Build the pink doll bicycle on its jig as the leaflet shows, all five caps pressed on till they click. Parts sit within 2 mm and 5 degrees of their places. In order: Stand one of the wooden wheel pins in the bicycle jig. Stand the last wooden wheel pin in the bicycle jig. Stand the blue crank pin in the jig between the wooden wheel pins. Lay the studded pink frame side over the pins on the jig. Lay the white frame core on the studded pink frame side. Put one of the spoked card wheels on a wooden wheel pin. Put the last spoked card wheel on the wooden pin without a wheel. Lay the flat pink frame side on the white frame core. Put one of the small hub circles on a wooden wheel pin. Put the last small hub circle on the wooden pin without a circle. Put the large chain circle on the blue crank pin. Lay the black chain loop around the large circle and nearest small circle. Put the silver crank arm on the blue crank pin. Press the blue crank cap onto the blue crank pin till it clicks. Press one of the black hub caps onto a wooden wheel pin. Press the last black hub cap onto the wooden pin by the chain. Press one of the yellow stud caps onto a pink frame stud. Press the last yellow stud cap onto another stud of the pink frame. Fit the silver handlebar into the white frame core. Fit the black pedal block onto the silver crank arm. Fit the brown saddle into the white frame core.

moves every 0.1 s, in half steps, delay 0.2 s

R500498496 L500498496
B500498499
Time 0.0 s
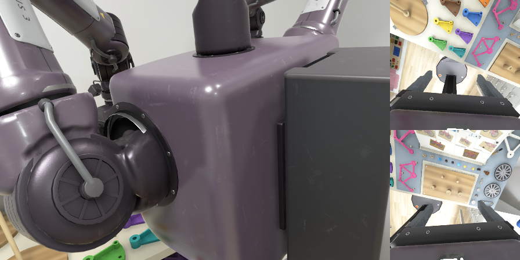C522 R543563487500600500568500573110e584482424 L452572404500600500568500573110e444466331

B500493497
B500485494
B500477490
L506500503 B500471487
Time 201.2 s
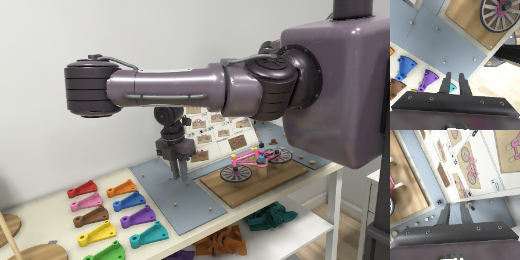C522 R552615554474597495485501599023e625525511 L474614438500600500585500448019e453523371

R506514519
hold
hold
hold
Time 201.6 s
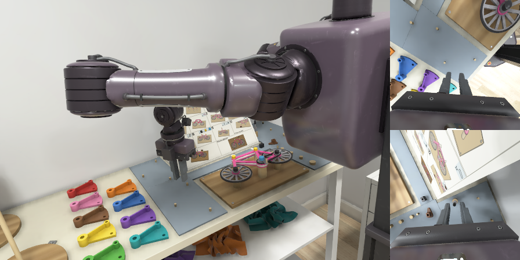C522 R553618562475597495484501599023e621527511 L474614438500600500585500448019e453523371

R502498498
hold
hold
R502498496
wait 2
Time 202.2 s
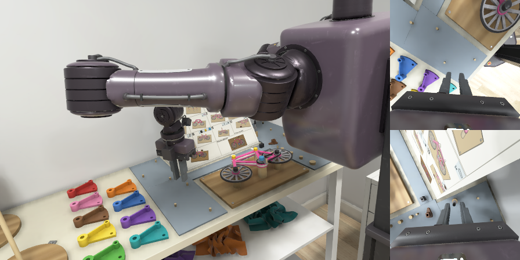C522 R553618562475597496485500599023e621527511 L474614438500600500585500448019e453523371

R502514496
R499530494
R500534496e482514500
R502526498
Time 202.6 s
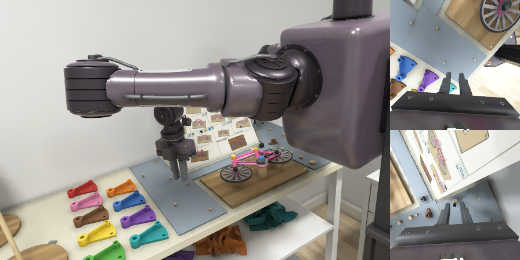C522 R553622562474597496485500599023e620529511 L474614438500600500585500448019e453523371

R502514498
hold
hold
R504498498500500500477
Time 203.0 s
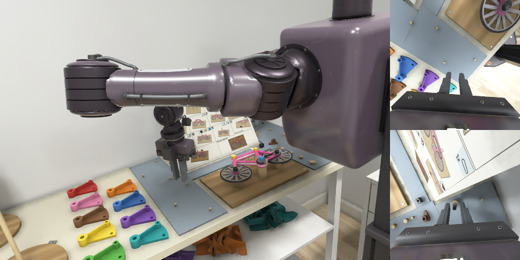C522 R553625562474597496484500599023e619530511 L474614438500600500585500448019e453523371

hold
hold
hold
hold
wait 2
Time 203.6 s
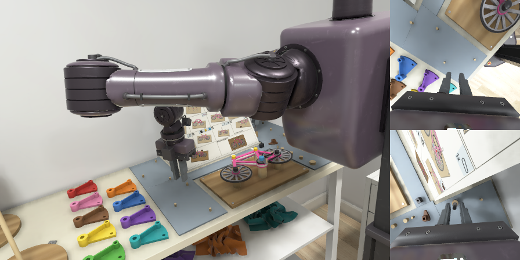C522 R553625562475597496484500599008e619530511 L474614438500600500585500448019e453523371

hold
R502496498
R502480498
R502462498
R502450498
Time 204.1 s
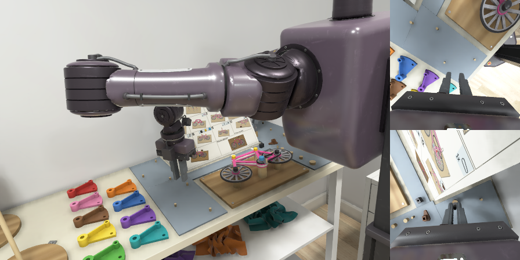C522 R553624562475597496485500599007e620529511 L474614438500600500585500448019e453523371

R502448496
R500466496
R502488498
hold
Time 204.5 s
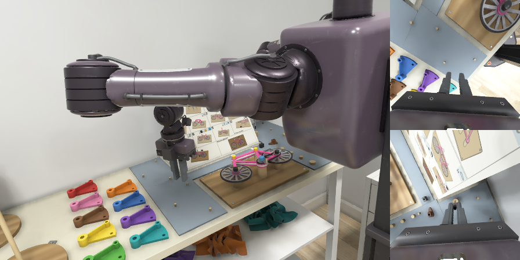C522 R553614561474597496485500599007e621524511 L474614438500600500585500448019e453523371

hold
R507472489
R509450477
R514458444
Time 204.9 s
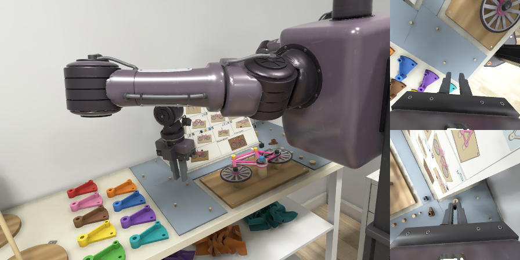C522 R553612561475597496484500599007e623523511 L474614438500600500585500448019e453523371

R510480412
R487492401e538490494
R462496400
R446500401
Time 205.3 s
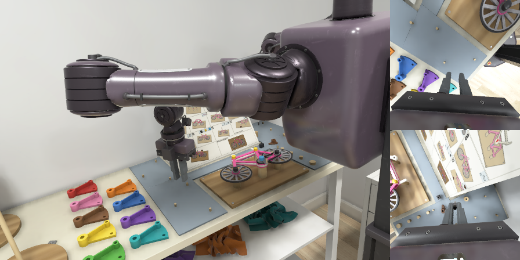C522 R554606545474597496485500599007e634519509 L474614438500600500585500448019e453523371

R441500404
R439500406500500502500
R441498408e456500503
R441496408e448496502
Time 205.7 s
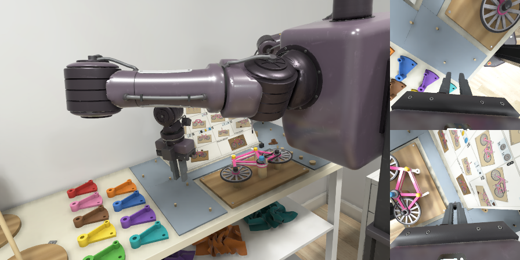C522 R541607524474597496485500599007e630520510 L474614438500600500585500448019e453523371

R441498408e442500501
R441500408e435502497
R444500414e435506495
R453498427e441504493
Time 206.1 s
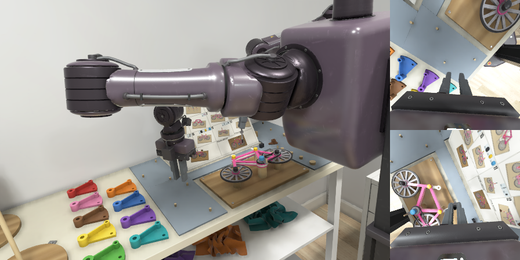C522 R527607504474597496485500599007e617519510 L474614438500600500585500448019e453523371

R468498445498500502500e457502493
R485504472
R499510492
R504508500
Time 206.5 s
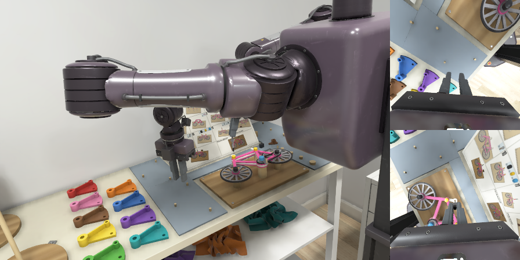C522 R519607492473596496485500599007e608520509 L474614438500600500585500448019e453523371

R502504502
hold
hold
hold
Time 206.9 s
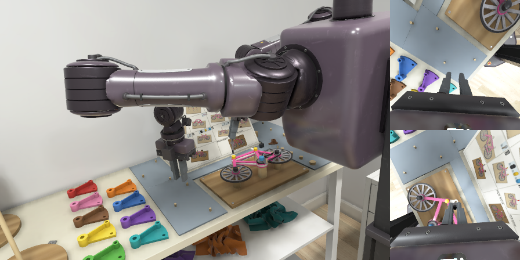C522 R519609492473596496485500599007e608521509 L474614438500600500585500448019e453523371

hold
hold
hold
R504498500
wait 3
R504500502
R504504502
R504508502
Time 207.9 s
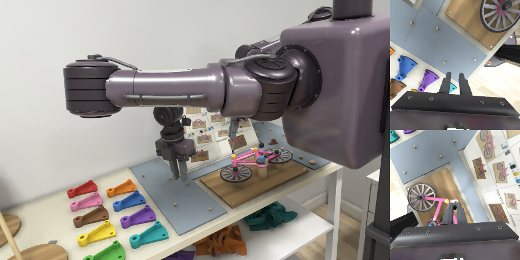C522 R519608492473596496485500599007e608521509 L474614438500600500585500448019e453523371

R502508500
R502508498
R502510498
hold
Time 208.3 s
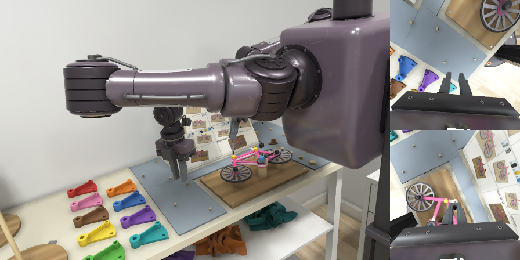C522 R519610492473596496485500599007e608522509 L474614438500600500585500448019e453523371

hold
R504498500
hold
hold
R502504500
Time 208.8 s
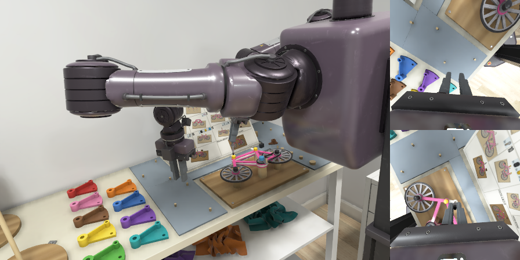C522 R519611492473596496485500599007e608522509 L474614438500600500585500448019e453523371

R502508500
R504510498
R504510500
R504510500
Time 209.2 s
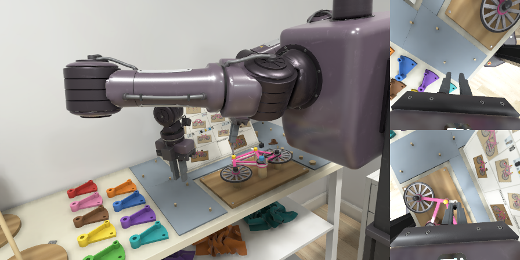C522 R519613492473596496485500599007e608523509 L474614438500600500585500448019e453523371

R504510500
R504510500
R502510500
R502510500
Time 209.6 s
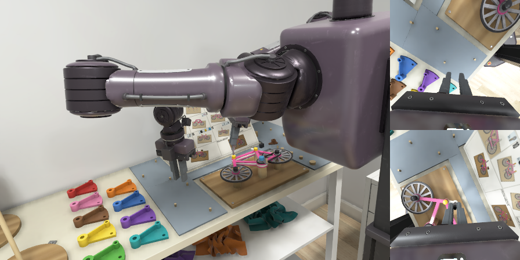C522 R520616492473596496485500599007e608525509 L474614438500600500585500448019e453523371

R502510500
R502510498
R504510498
R504510500
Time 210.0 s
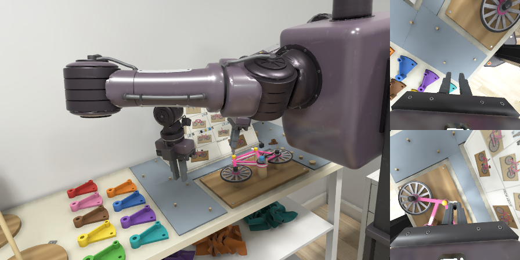C522 R519618492473596496485500599007e607526509 L474614438500600500585500448019e453523371

R502508500
R502508500
R504506500
hold
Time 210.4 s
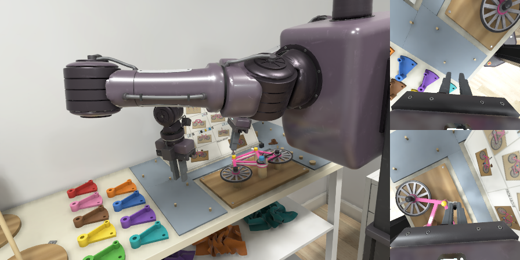C522 R519621492473596496485500599007e607528509 L474614438500600500585500448019e453523371

hold
R502498500500500498510
hold
hold
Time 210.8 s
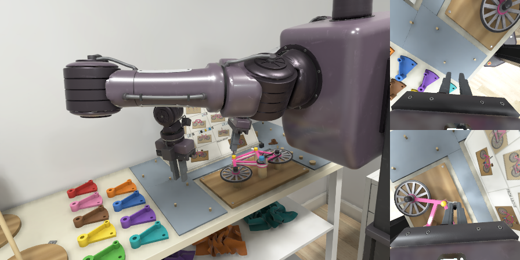C522 R519621492474596495485500599007e606528509 L474614438500600500585500448019e453523371

hold
hold
R504492498
R504482498
R502472500e500482498
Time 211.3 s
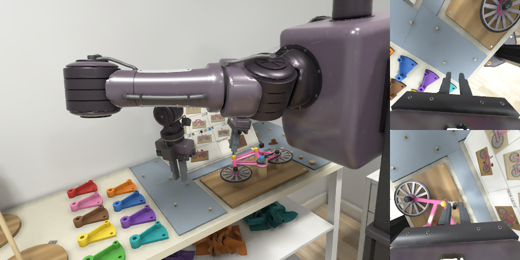C522 R519621492474597496485501599017e606527509 L474614438500600500585500448019e453523371

R502464502500500502506e504474498
R520466520502494498500e516476500
R546470547501486492500
R564478569503478490500
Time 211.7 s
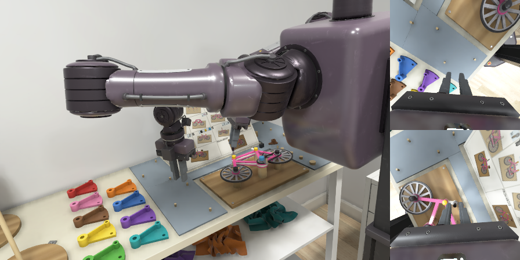C522 R520615493474596496484500599017e609523509 L474614438501600500585500448019e453523371

R573488578503476488500
R576502580505474487500
R574516582505474487500e520488500
R571534578505474487500e506494499
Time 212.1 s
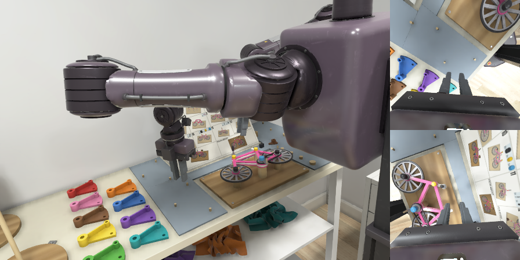C522 R534611508483598494468500595023e618519510 L474614438500600500585500448019e453523371

R567546573507474487500
R560562564509476487500
R548572553509476489500
R530568533507480491500
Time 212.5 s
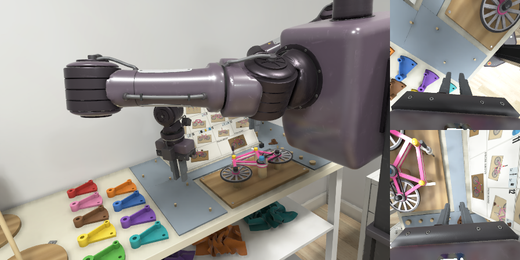C522 R549619526494600496450500587023e619520510 L474614438500600500585500448019e453523371

R516554512505486493500e482540504
R506532501
R504510498502498500500
hold
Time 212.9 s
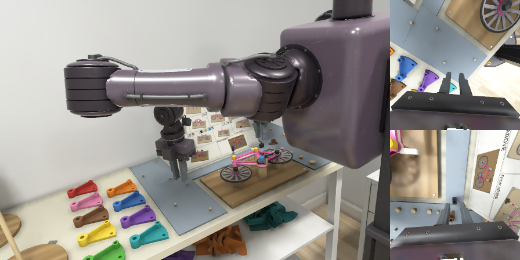C522 R554633532500600499439501579023e616527511 L474614438500600500585500448019e453523371

hold
R500508498500508500500
R498518498500512500500
R500520498500508500500
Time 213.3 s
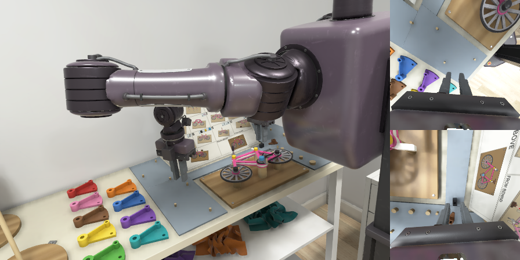C522 R554634532500600500439500579023e616527511 L474614438500600500585500448019e453523371

R502516498
R502508498
R502502498
hold
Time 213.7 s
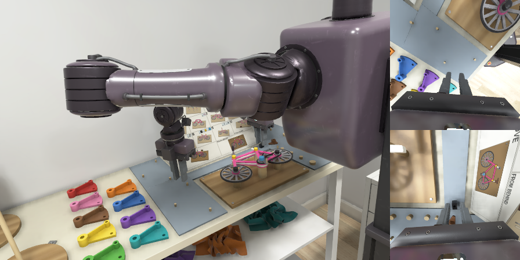C522 R554638532500600500443500582023e615530511 L474614438500600500585500448019e453523371

R502500500500500500477
hold
hold
hold
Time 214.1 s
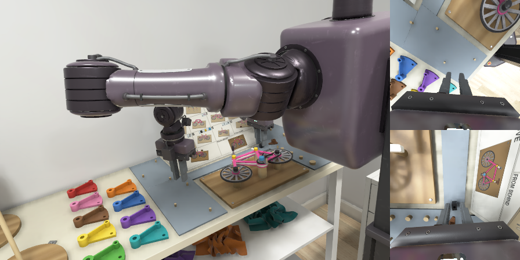C522 R554638532500600500443500582023e614530511 L474614438500600500585500448019e453523371

hold
hold
R502496498
R502490498
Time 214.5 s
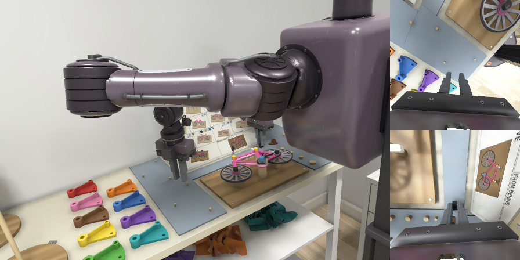C522 R554638532500600500443500582011e614530511 L474614438500600500585500448019e453523371

R502482500
R502474500
R502472498
R502482498
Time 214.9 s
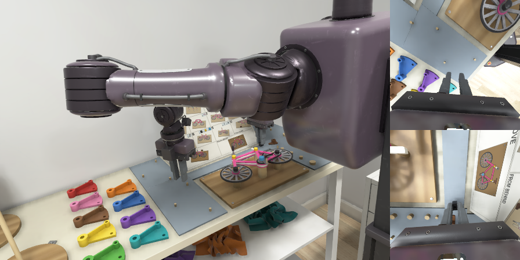C522 R554635532500600500443500582011e615528511 L474614438500600500585500448019e453523371

hold
R502498500
hold
R502496496
R499480478500502500500
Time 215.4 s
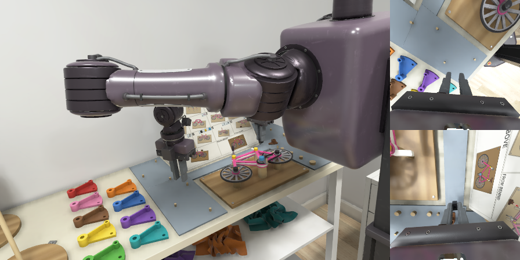C522 R554633532500600500443500582011e616527511 L474614438500600500585500448019e453523371

R497462458
R495448436500504500500
R493440418500504500500e506468495
R492440410500504500500
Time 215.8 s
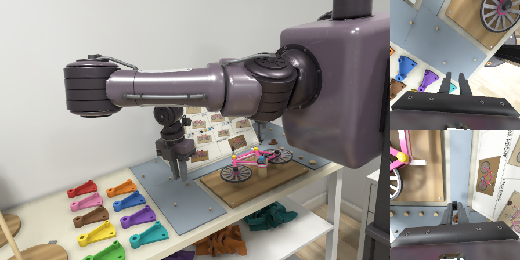C522 R552626523500600500445500583011e619523511 L474614438500600500585500448019e453523371

R489446409498504500500
R491452404498504500500
R491458400500504498500e475476493
R488466399500504498500e462464488
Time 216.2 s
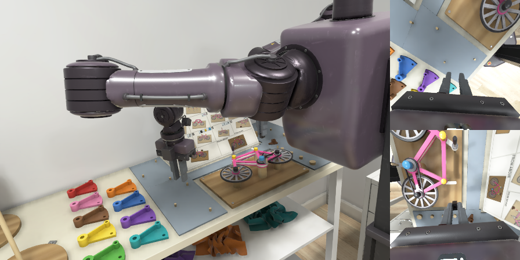C522 R550614503500600500447500585011e619518510 L474614438500600500585500448019e453523371

R488476397498506500500e458470487
R490486394e456488489
R490494398498504500500e448500490
R492500416
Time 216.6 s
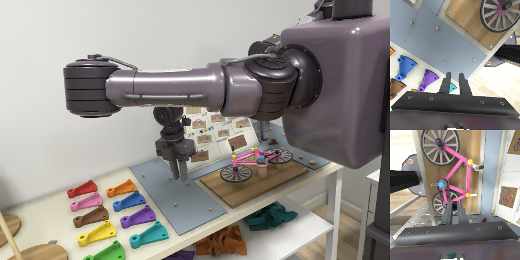C522 R547608480500600500450500587011e611511507 L474614438500600500585500448019e453523371

R495504438500502500500
R498506468
R501506490
hold
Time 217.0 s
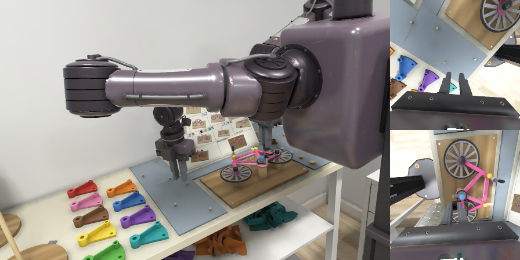C522 R545609466500600501452500588011e602512505 L474614438500600500585500448019e453523371

hold
hold
hold
R502500498
R502502498
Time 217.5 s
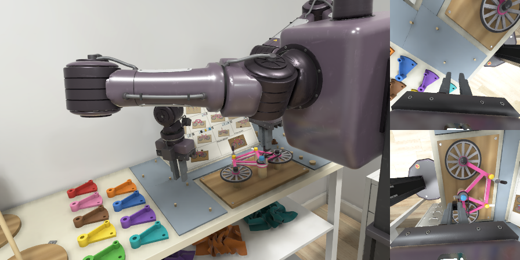C522 R545609466500600500452500588011e602513505 L474614438500600500585500448019e453523371

R502504498
R502508498
R502510500
R502510500
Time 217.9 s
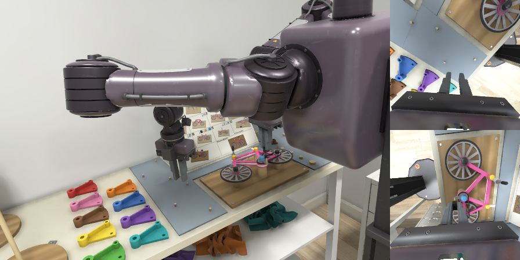C522 R545611466500600500452500588011e601514505 L474614438500600500585500448019e453523371

R504510498
R504510498
R504510500
R502510500
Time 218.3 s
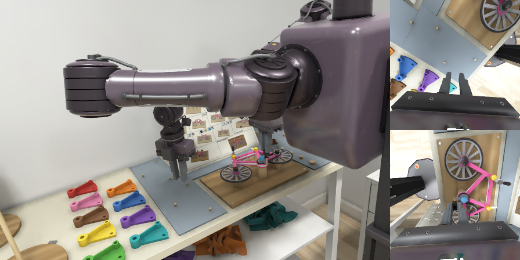C522 R545613466500600500452500588011e600515505 L474614438500600500585500448019e453523371

R502510500
R502510500
R504510500
R504510500
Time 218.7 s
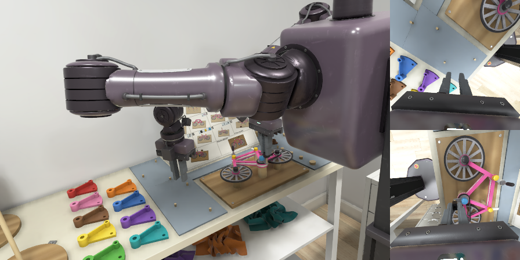C522 R545616466500600500452500588011e600517506 L474614438500600500585500448019e453523371

R504510500
R502510500
R502510502
R504510502
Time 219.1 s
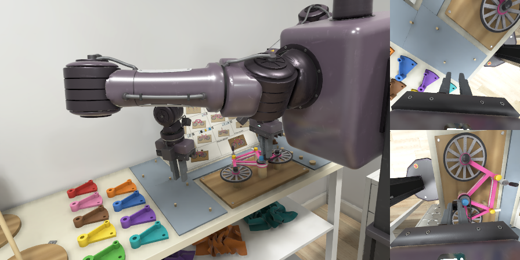C522 R545618466500600500452500588011e599518506 L474614438500600500585500448019e453523371

R504510502
R504508500
hold
hold
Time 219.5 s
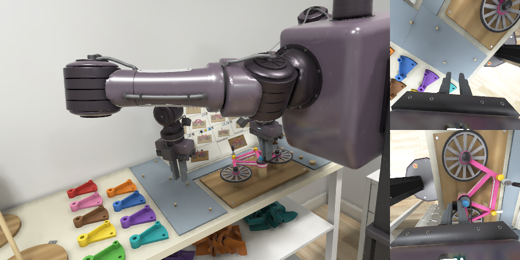C522 R545620466500600500452500588011e599520506 L474614438500600500585500448019e453523371

R502498500500500500510
hold
hold
hold
hold
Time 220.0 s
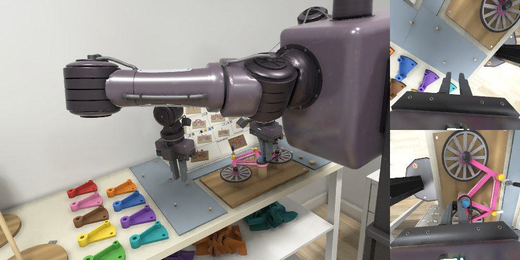C522 R545620466500600500452500588012e599520506 L474614438500600500585500448019e453523371

hold
hold
R504490500
R504480500500500500505
R510476521500502500500e523482503
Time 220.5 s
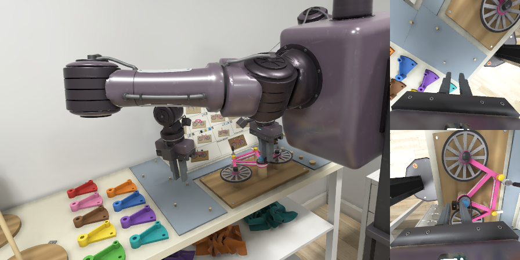C522 R545620466501600500452500588021e599519506 L474614438500600500585500448019e453523371

R520474554500506500500e547480509
R527478579500508502500e568482512
R533486593500508502500
R536492599500508500500
